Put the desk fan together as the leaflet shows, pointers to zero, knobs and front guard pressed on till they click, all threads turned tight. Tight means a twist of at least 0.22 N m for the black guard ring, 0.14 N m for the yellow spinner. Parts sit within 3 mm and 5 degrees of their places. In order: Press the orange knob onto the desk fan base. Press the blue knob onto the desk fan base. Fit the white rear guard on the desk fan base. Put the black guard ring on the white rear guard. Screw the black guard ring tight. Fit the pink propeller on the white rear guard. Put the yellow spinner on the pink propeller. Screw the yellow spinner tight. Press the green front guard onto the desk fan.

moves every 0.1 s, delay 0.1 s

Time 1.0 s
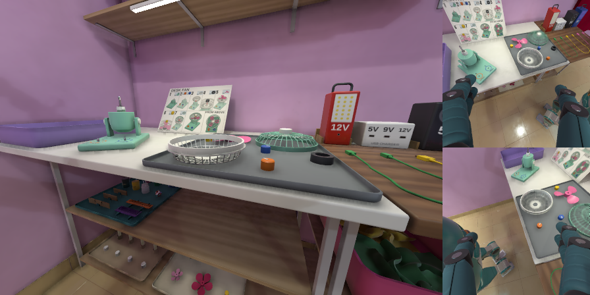C514 R542459285433567532552511585126t500425646i512574647m488574647e633474267 L409443299551567554574499432126t500575645i512426647m488426647e360463227 E495514

hold
R500498500 L500498500
R500492499e503489492 L500492499e500495503
R500485499501500500500e505480487 L500484498501500500500e500489503
R500479499e505475486 L500478499e501482501
R500474499e504470487 L500474499e502476502
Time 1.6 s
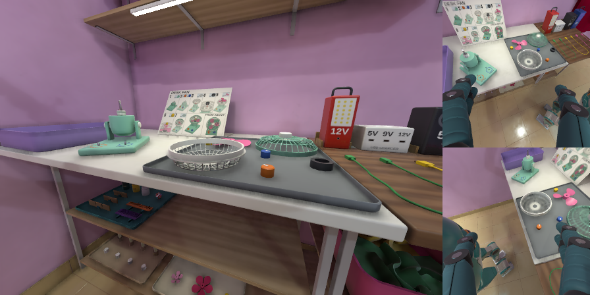C513 R540458284433567533553510584126t500425646i512574647m488574647e632472262 L407441298551567554573499432126t500575645i512426647m488426647e358463229 E495514

R500478499e503475490 L501477499e501478500
R500480499e502478491 L500480499e500480498
R500478500501500500500e502476491 L500478499501500500500e500477497
R500475500e502473489 L500475499e501474496
R501477499e502474489 L500476499e501475495
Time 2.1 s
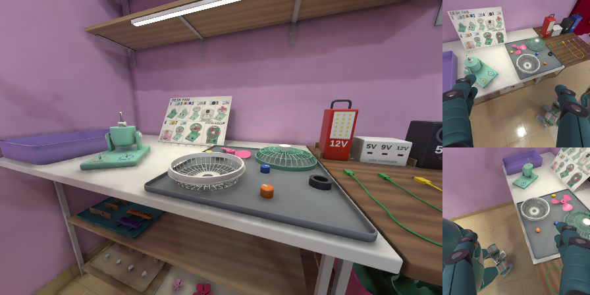C514 R547455279433566533551510585126t500425646i512574647m488574647e641467253 L414438292550567555574500433126t500575645i512426647m488426647e366460221 E495514

R501480499e502477490 L500479499e501477494
R500483500e502481491 L500483499e501480495
R500483500501500500500e502479490 L500483500e500479494
R500482500e502477487 L500482500e501478492
R500484500e502478487 L500484500e501479491
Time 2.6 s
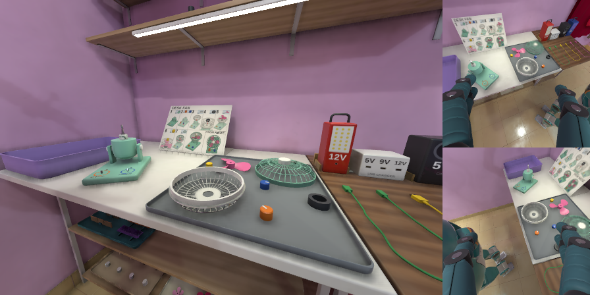C514 R542458280433566533551509586126t500425646i512574647m488574647e637469249 L409440292550566555574500433126t500575645i512426647m488426647e361462219 E495514

R500486500e502478486 L500486501e501479491
R500487501499500500500e502477485 L500487502e501479491
R500493503498500500500e502480484 L499494503499500500500e501483492
R500500504498501500500e502489489 L499502504498500500500e501492496
Re501496495
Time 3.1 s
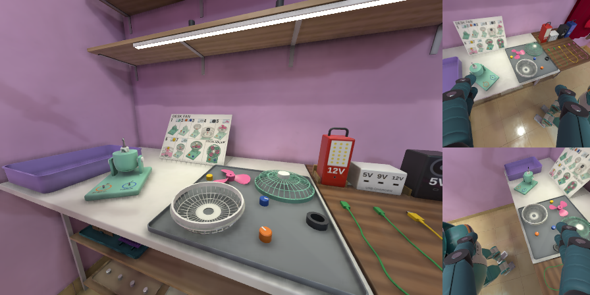C514 R539464275433567532551511585126t500425646i512574647m488574647e635468235 L406447288551567554574499432126t500575645i512426647m488426647e359463209 E495514

L500505503
hold
hold
B500500499
B503501493
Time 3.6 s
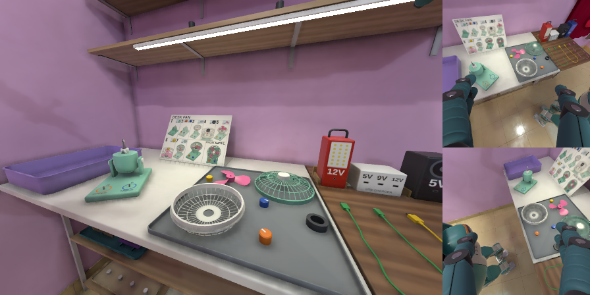C514 R541465281433567531551511585126t500425646i512574647m488574647e638469241 L408448294551567554574498433126t500575645i512426647m488426647e362464214 E495514

B507502481
B512503468
B517503457
B521504447
B525505438
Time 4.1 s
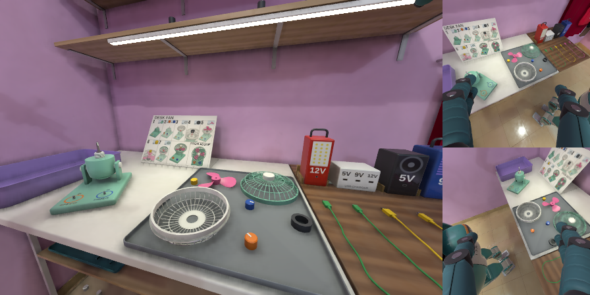C513 R541463280434567534554511584126t500425646i512574647m488574647e636466239 L409446296552567552572498431126t500575645i512426647m488426647e360461214 E495514

B527506431
B529506427
B530505424
B530505423
B529505425
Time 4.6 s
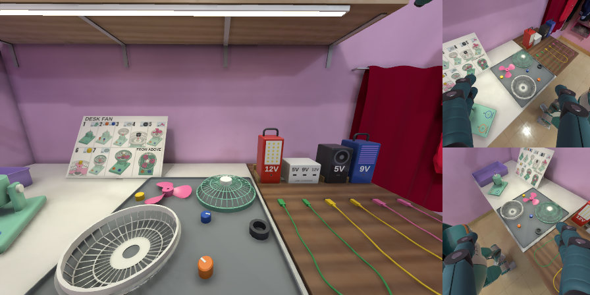C514 R545465281434567534555511583126t500425646i512574647m488574647e640469240 L413448299553568552571498430126t500575645i512426647m488426647e364463215 E495514

B527505430
B525505435
B522505443
B519504453
B515503463
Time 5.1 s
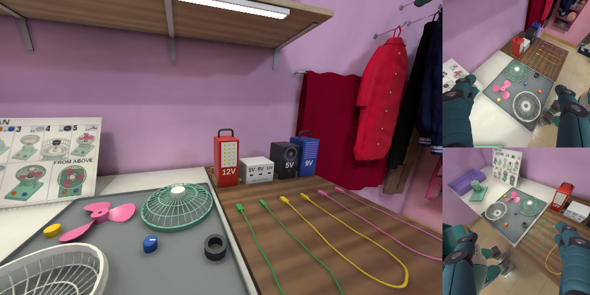C514 R538469279434567534554511583126t500425646i512574647m488574647e633472237 L406452297552568552571498430126t500575645i512426647m488426647e357467215 E495514

B509502476
B504501488
hold
L500499498
hold
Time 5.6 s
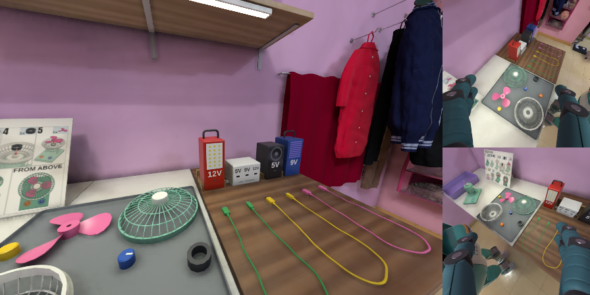C514 R544465283433567533552511584126t500425646i512574647m488574647e640469241 L411449297551567553573498432126t500575645i512426647m488426647e364464219 E495514

hold
hold
hold
hold
R500500500 L500500500 E511504
E537513
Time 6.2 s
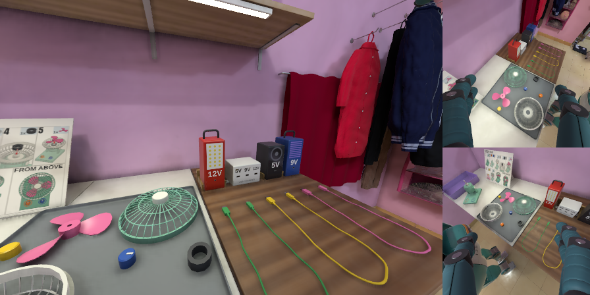C514 R544465283433567533553511584126t500425646i512574647m488574647e640469241 L411449297551567553573498432126t500575645i512426647m488426647e364464219 E495514

E571525
E602537
E624544
E631547
E623544
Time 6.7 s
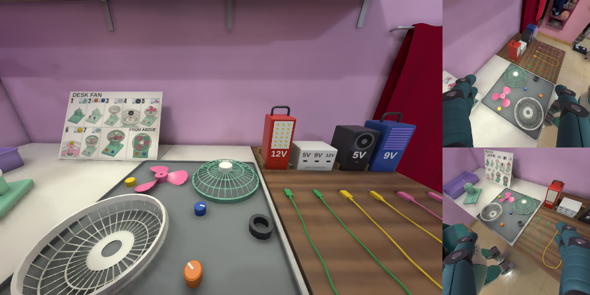C522 R558463260450567555580511559126t500425646i512574647m488574647e632467186 L440447322567567531543498410126t500575645i512426647m488426647e367462266 E525525

E599535
E564523
hold
hold
hold
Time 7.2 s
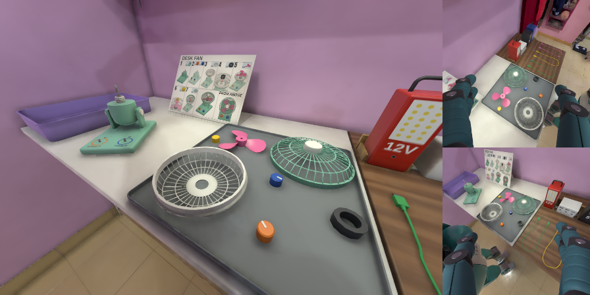C531 R565459231482567572598511515126t500425646i512574647m488574647e595462130 L490442341574567495495498400126t500575645i512426647m488426647e399457326 E545532

hold
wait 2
L502504499500499501500t500497500i500503500m500503500
L506509496499496503500t500489500i500511500m500511500
L512518492499492507500t500488500i500512500m500512500
L517525489499489510500t500489500i500511500m500511500
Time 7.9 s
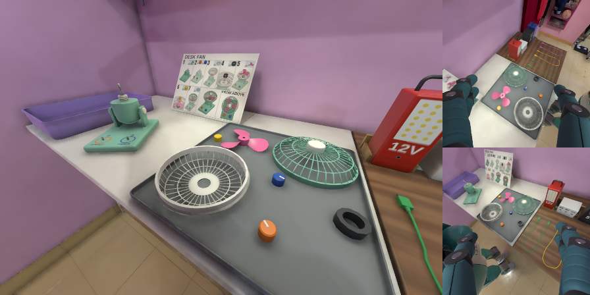C532 R565459227483567572598511513126t500425646i512574647m488574647e594462127 L493444338572569496496498400124t500571646i512430647m488430647e401457325 E546532

L516525489500488510500t500492500i500511500m500511500
L512522490500489508500t500494500i500511500m500511500e498474491
L510519491500491507500t500495500i500511500m500511500e506489501
L510519492501491507500t500494500i500511500m500511500e519506514
L512522491501490508500t500493500i500511500m500511500e527515521
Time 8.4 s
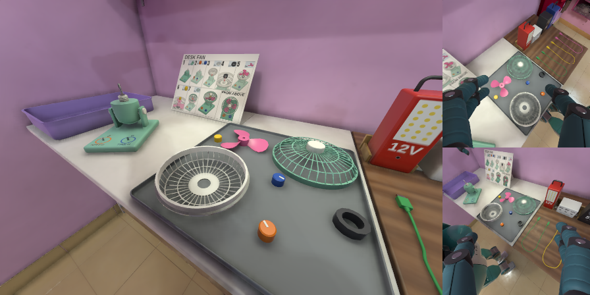C532 R565459230483567572599511513126t500425646i512574647m488574647e594462129 L500458335558581510518499402091t500557646i512449647m488449647e402447326 E546532

L517532485501485511500t500492500i500504500m500504500e542517526
L522543478502479512500t500492500i500504500m500504500e553513526
L522548475501477509500t500491500i500504500m500504500e550512521
L519550474498477504500t500499500i500501500m500501500e544515515
L516552474493478499500t500495499i500508499m500508499
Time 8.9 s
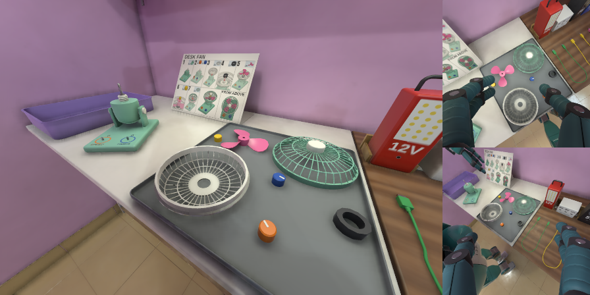C532 R565459227483567572599511513126t500425646i512574647m488574647e594462127 L510479323537589528550506413070t500545646i512458647m488458647e427455335 E546532

L514551474490479495500t500500499i500502500m500502500
L511551473488479495500t500496500i500501500m500501500
L509551472486479497500
L507551472485479501500t500497500
L505550472484479505500
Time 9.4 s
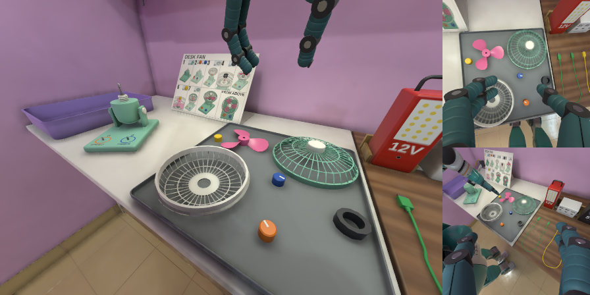C532 R565459227483567572599511513126t500425646i512574647m488574647e594462127 L517507308531592523579488440065t500542646i512461647m488461647e441471338 E546532

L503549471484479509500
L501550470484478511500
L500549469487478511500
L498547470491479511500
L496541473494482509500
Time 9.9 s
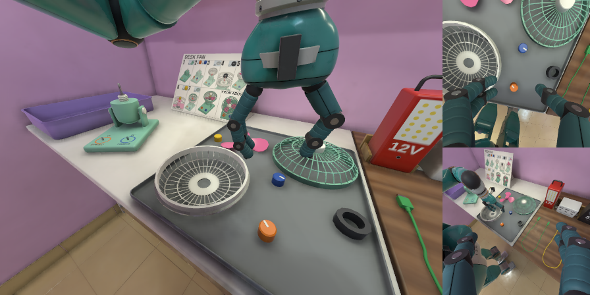C532 R565459227483567572599511513126t500425646i512574647m488574647e594462127 L517531293511599506597491476063t500541645i512460647m488460647e453487335 E546532

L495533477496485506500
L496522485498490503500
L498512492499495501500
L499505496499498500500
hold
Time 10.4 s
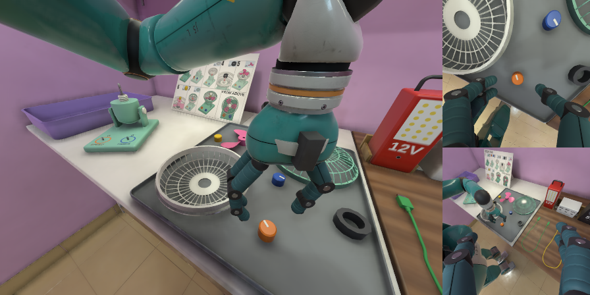C532 R565459227483567572599511513126t500425646i512574647m488574647e594462127 L515547283500600500600500500063t500541645i512460647m488460647e458499330 E546532

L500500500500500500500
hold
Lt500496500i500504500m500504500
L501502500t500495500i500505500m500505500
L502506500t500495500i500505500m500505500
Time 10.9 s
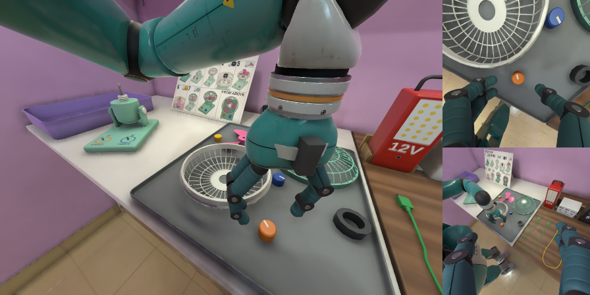C532 R565459227483567572598511513126t500425646i512574647m488574647e594462127 L515547283500600500600500501059t500538645i512463647m488463647e458500330 E546532

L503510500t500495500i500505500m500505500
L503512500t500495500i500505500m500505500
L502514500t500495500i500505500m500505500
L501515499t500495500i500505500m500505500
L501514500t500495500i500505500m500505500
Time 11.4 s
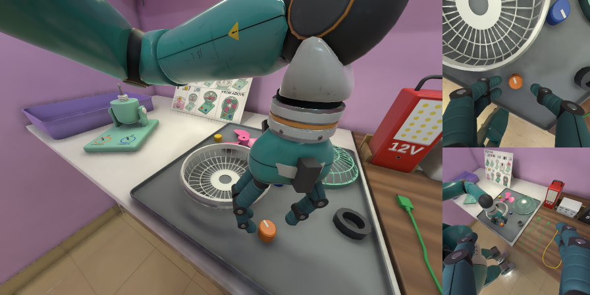C532 R565459227483567572598511513126t500425646i512574647m488574647e594462127 L516554283500600500600500501045t500531645i512469647m488469647e458503328 E546532

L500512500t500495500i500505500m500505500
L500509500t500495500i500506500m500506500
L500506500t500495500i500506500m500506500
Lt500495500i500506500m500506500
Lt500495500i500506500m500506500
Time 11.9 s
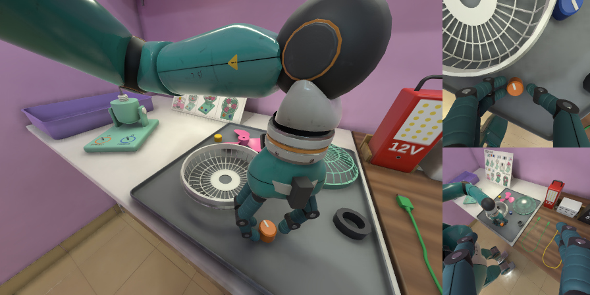C532 R565459227483567572598511513126t500425646i512574647m488574647e594462127 L517558283500600500600500501030t500524645i512477647m488477647e457505327 E546532

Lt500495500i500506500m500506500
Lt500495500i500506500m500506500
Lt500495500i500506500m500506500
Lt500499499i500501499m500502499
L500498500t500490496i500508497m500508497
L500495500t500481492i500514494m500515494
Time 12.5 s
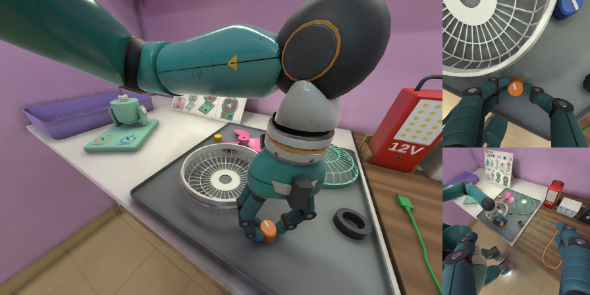C532 R565459227483567572598511513126t500425646i512574647m488574647e594462127 L516558283500600500600500501021t500520646i512483647m488482648e457505327 E546532

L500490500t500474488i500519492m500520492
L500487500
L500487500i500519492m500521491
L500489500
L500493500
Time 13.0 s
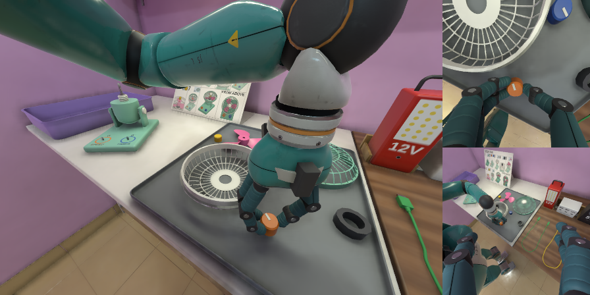C532 R565459227483567572598511513126t500425646i512574647m488574647e594462127 L516553283500600500600500501017t500518645i512484646m488483647e458503328 E546532

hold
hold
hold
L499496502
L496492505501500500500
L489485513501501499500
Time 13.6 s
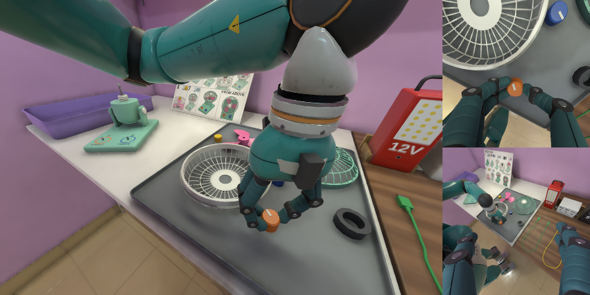C532 R565459227483567572598511513126t500425646i512574647m488574647e594462127 L516551283500600500600500501017t500518645i512484646m488483647e458501329 E546532

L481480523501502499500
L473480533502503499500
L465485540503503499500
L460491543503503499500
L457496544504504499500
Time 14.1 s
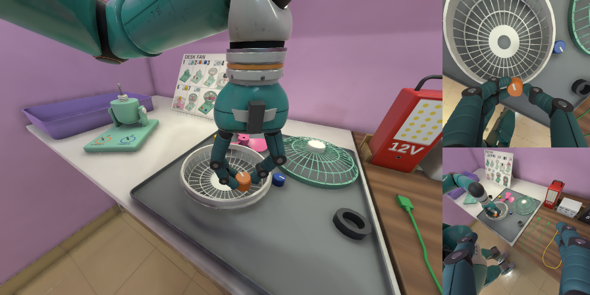C532 R565459227483567572598511513126t500425646i512574647m488574647e594462127 L505542297502600504600498497017t500518645i512484646m488483647e440490335 E546532

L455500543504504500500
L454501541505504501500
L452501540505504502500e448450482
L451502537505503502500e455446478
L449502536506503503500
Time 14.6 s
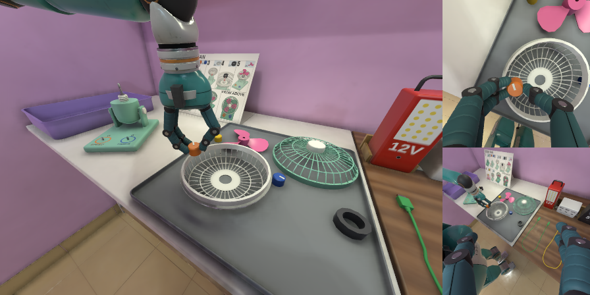C532 R565459227483567572598511513126t500425646i512574647m488574647e594462127 L477541322502599512599500489017t500518645i512484646m488483647e403462327 E546532

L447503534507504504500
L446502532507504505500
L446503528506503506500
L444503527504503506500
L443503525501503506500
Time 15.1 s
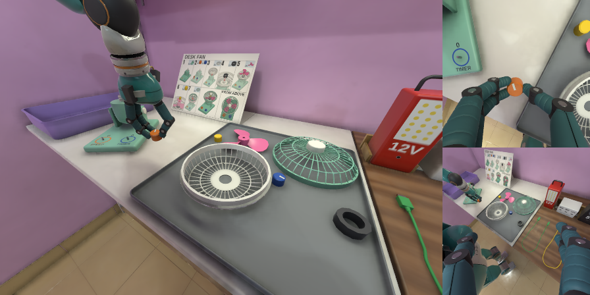C532 R565459227483567572598511513126t500425646i512574647m488574647e594462127 L448543339494597523598510482017t500518645i512484646m488483647e394437314 E546532

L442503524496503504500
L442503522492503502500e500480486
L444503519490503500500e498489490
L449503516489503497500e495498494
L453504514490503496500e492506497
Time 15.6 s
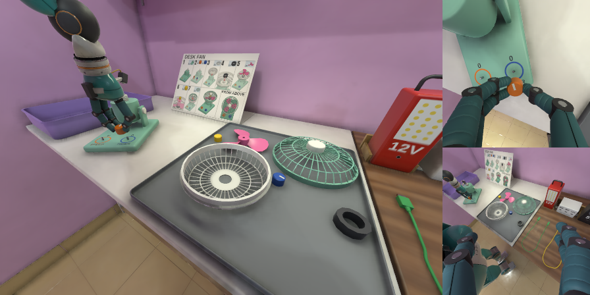C532 R565459230483567572598511513126t500425646i512574647m488574647e594462129 L417545353491599511596511475017t500518645i512484646m488483647e393428310 E546532

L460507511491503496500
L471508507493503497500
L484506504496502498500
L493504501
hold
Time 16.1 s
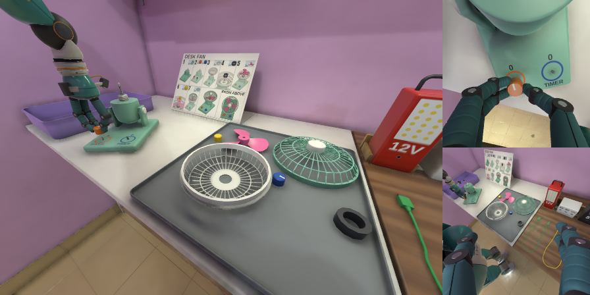C532 R565459227483567572598511513126t500425646i512574647m488574647e594462127 L402548354498600499596502471017t500518645i512484646m488483647e391432308 E546532

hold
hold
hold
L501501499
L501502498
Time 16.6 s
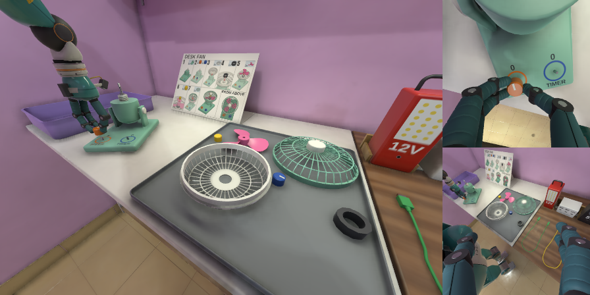C532 R565459227483567572598511513126t500425646i512574647m488574647e594462127 L401548354498600499596502471017t500518645i512484646m488483647e391432308 E546532

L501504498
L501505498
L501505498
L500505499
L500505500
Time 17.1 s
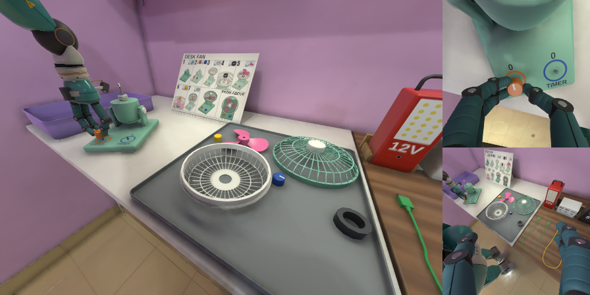C532 R565459227483567572598511513126t500425646i512574647m488574647e594462127 L402551353498600499596502471017t500518645i512484646m488483647e391433309 E546532

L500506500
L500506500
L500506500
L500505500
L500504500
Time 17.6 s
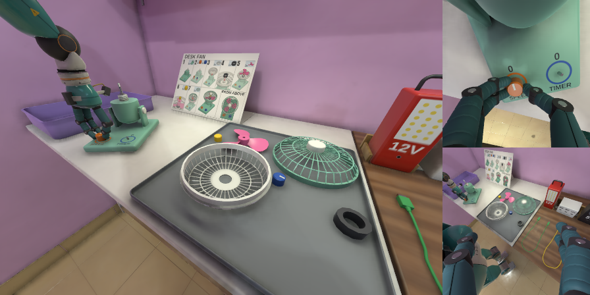C532 R565459227483567572598511513126t500425646i512574647m488574647e594462127 L402553353498600499596502471017t500518645i512484646m488483647e391435310 E546532

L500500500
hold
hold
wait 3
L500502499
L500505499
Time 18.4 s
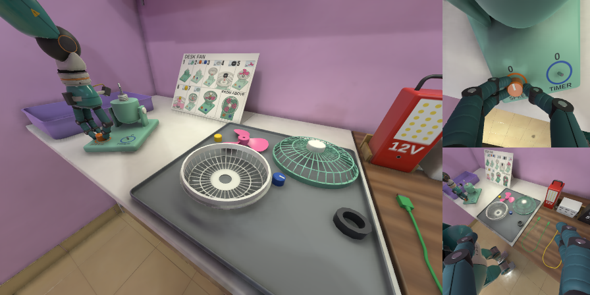C532 R565459227483567572598511513126t500425646i512574647m488574647e594462127 L402553353498600499596502471017t500518645i512484646m488483647e391435310 E546532

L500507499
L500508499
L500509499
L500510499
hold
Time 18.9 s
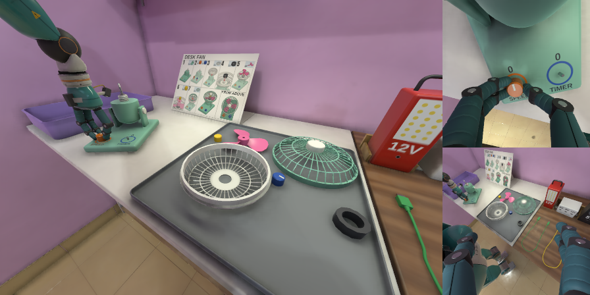C532 R565459230483567572598511513126t500425646i512574647m488574647e594462129 L401554356498600499596502471017t500517645i512484646m488483646e391436313 E546532

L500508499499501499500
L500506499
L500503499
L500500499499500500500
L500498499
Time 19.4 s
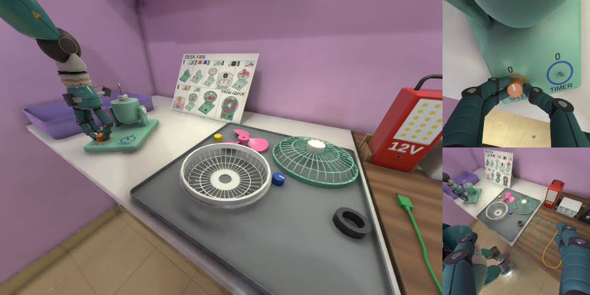C532 R565459230483567572598511513126t500425646i512574647m488574647e594462129 L401554356498600499595501470017t500517645i512484646m488483646e391435313 E546532

L500498499
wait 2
Lt500488495i500510496m500511496
L500499499t500501500i500501500m500501500
Lt500501500i500499500m500499500
Lt500502500i500498500m500497500
Lt500503500i500497500m500496500
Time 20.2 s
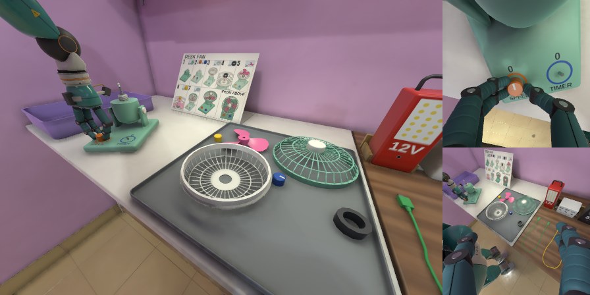C532 R565458227483567572599511513126t500425646i512574647m488574647e594462127 L402553353498600498596501470021t500520645i512482647m488481647e391435310 E546532

Lt500508500i500492500m500492500
L500500500t500517500i500481499m500484499
Lt500518500i500479499m500482499
L501496501t500514500i500485500m500486500
L503490501501500500500i500493500
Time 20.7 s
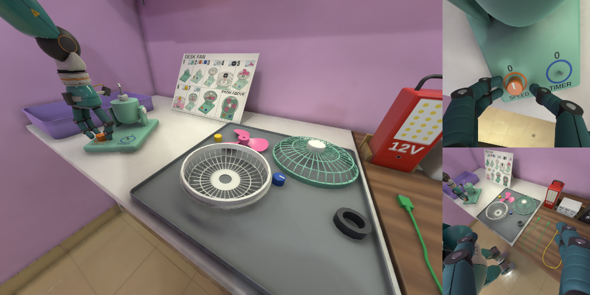C532 R565459227483567572598511513126t500425646i512574647m488574647e594462127 L402553353498600498595501470055t500536645i512463646m488465646e391435310 E546532

L509480503502502500500
L516472504504504501500
L526467507507507502500
L535466509510509502500
L543471510514511502500
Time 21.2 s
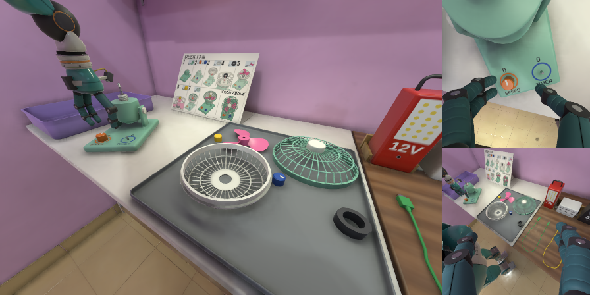C532 R565459227483567572598511513126t500425646i512574647m488574647e594462127 L411540356496600507593506463064t500541645i512460646m488460647e393425304 E546532

L547479509517512502500
L546490507518512502500
L544498504519512501500
L544503502519513500500
L549505501519514499500
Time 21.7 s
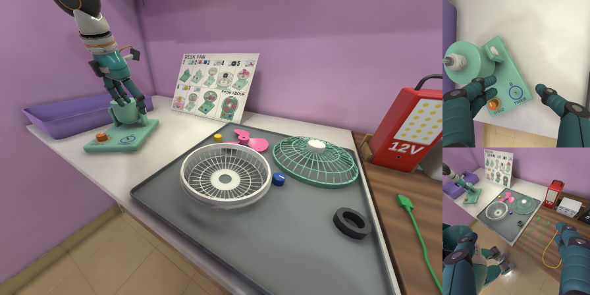C532 R565458230483567572599511513126t500425646i512574647m488574647e594462129 L432532363497593536583523449064t500541645i512460646m488460647e396423307 E546532

L554507500519515499500
L557507498516516499500
L558506495511517499500
L556506490506517500500
L555506486503517501500
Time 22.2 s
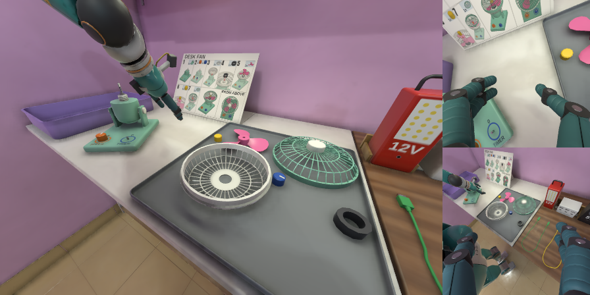C532 R565459227483567572598511513126t500425646i512574647m488574647e594462127 L465535360515578561565539435064t500541645i512460646m488460647e395449320 E546532

L554507482501517501500
L553507478499517502500
L551506474495517504500
L550505471491517506500
L548505469487516509500
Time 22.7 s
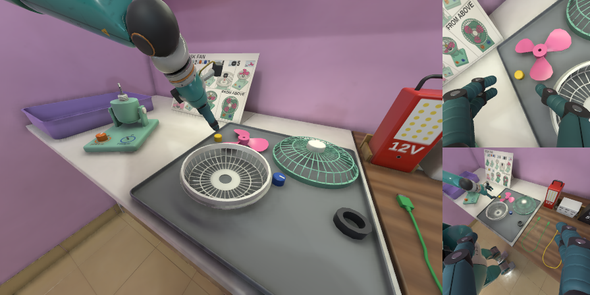C532 R565459227483567572599511513126t500425646i512574647m488574647e594462127 L491538349528580553543539419064t500541645i512460646m488460647e404469328 E546532

L546505466484516512500
L544505463482516515500
L543506461482516516500
L541507459484515516500e567514506
L536508460487514515500e564507501
